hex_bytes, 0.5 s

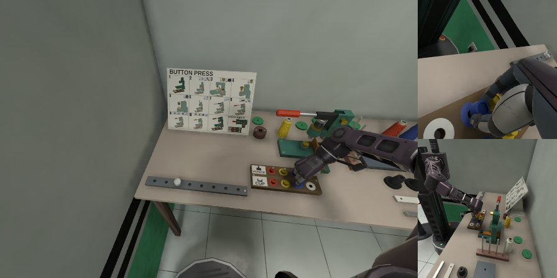R 330 553 288, -1 100 0, -92 -1 -40, 9, tips 13 23 105, 14 53 106, 5 38 53, -8 36 47, -18 35 42. Base. Camera 601, 0 75 67, 100 0 0

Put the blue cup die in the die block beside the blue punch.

80080188F800800800FFF800800800800800800800800800800800800800800800800800800
